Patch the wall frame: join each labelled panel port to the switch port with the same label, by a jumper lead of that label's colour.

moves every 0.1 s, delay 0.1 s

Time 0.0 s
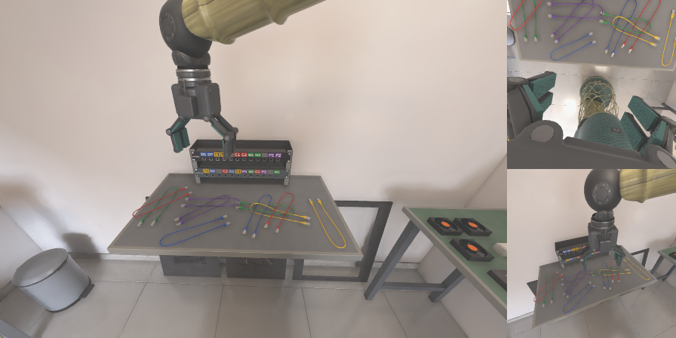C531 R470547346500600499597499475112e571469282 E515531

hold
R500498500
R500493500e500493500
R500485500e500485500
R499479500e500479500
R499475500e499478499
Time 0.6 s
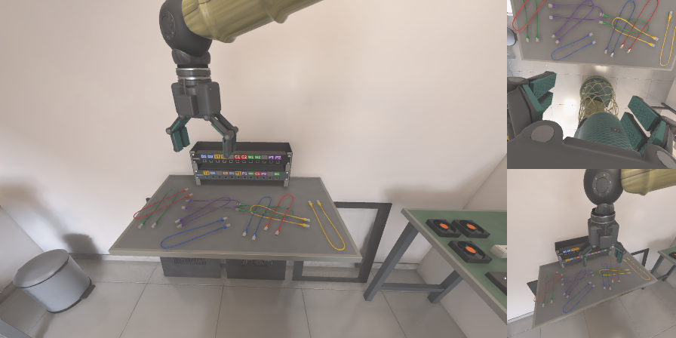C531 R470546346500600499597499475112e571470282 E515531

R500475500e500478499
R500476500e500478499
R500479499e500478500
R500479499e500478500
R500479500e500479500
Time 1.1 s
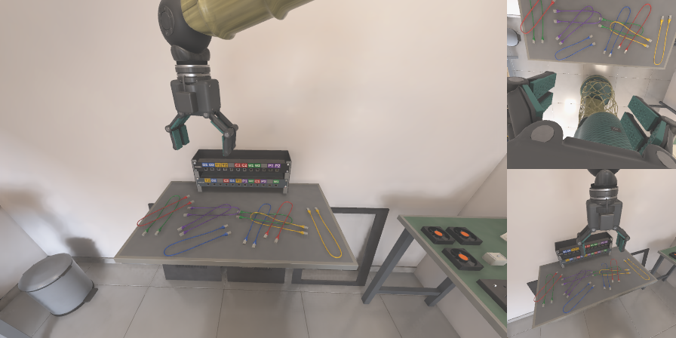C531 R470545346500600499597499475112e571469282 E515531

R500479500e500480500
R500480500e500480500
R499481500e500480500
R499481500e500480501
R500484500e500480502
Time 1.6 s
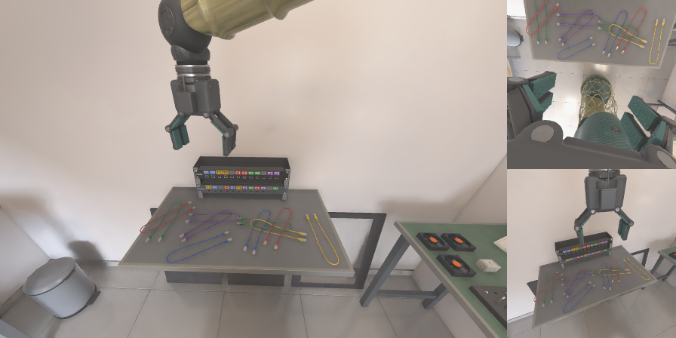C531 R470545346500600499597499475112e571470282 E515531

R500490500e500485502
hold
hold
hold
hold
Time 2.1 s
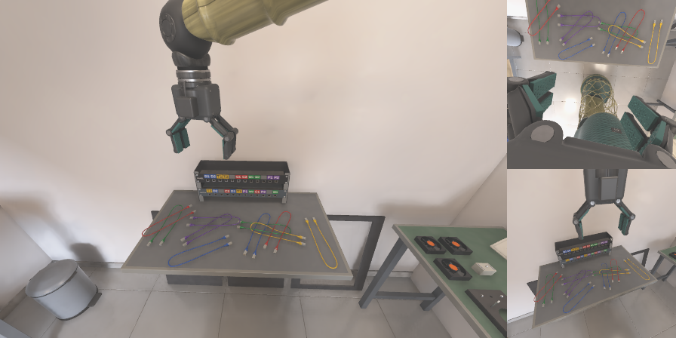C531 R470547346500600499597499475112e571469282 E515531

hold
B500500502
B500500510
B500500521
B500500533
R498500500 B500500544
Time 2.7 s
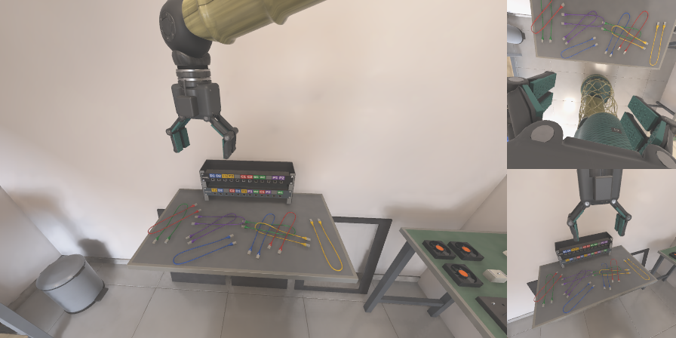C531 R470547346500600499597500475112e571469282 E515531

R498500500 B500500554
B500500563
B500500569
R498500500 B500500574
B500500578
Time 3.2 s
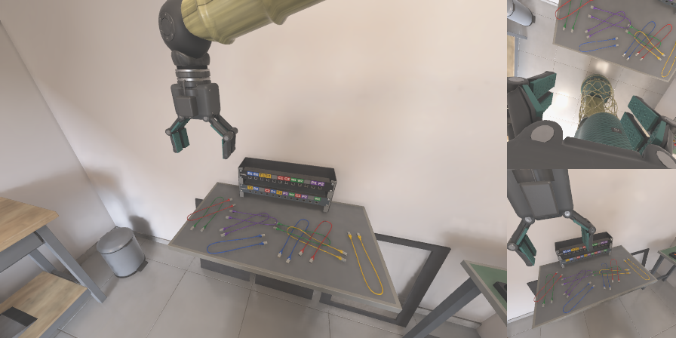C531 R469547346500600499597499475112e570469282 E515531

B500500579
B500500578
B500500575
B500500571
B500500565
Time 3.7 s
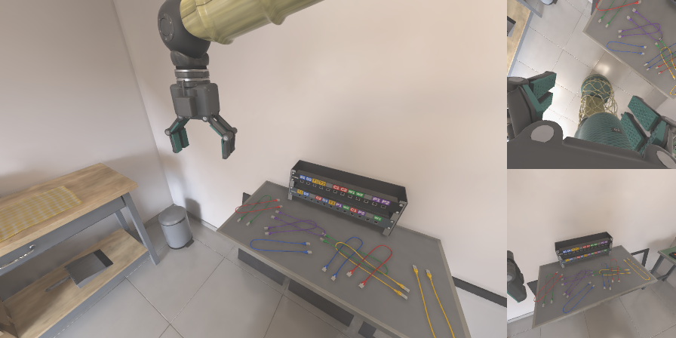C531 R469547346501600499597499475112e572469280 E515531

B500500557
R501499499 B500500548
B500500537
B500500526
R501500500 B500500514
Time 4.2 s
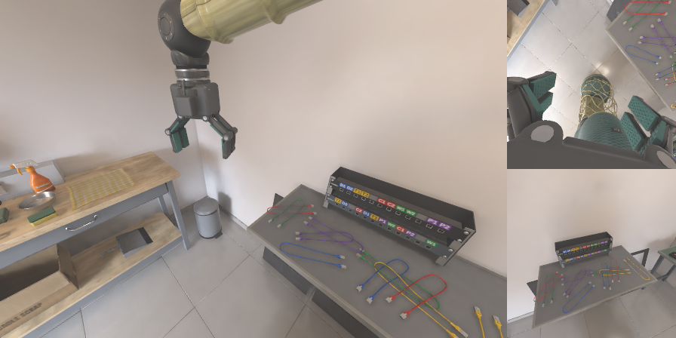C531 R470547345501600499597499475112e571469281 E515531

R502500500 B504500504
B515500499
B529500499
B542500499
B551500499
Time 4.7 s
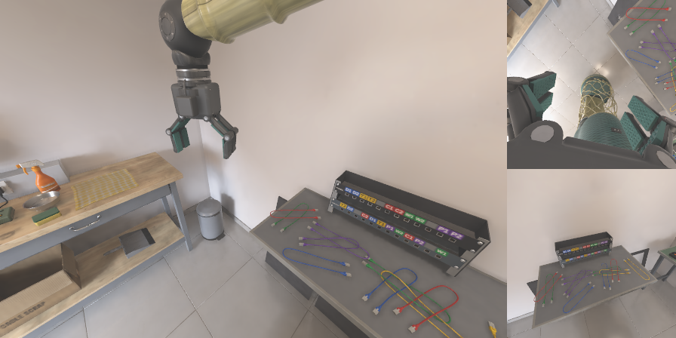C530 R470547346501600500597499475112e571469282 E515531

B554500499
B552500499
B544500499
B532500499
B517500500
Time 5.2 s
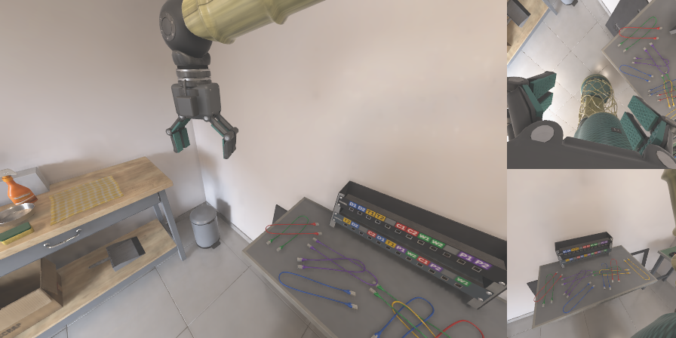C531 R470547345500600499597499475112e571469281 E515531

B505500495
B500500484
B500500469
R502501502 B500500456
R503501503 B499500444
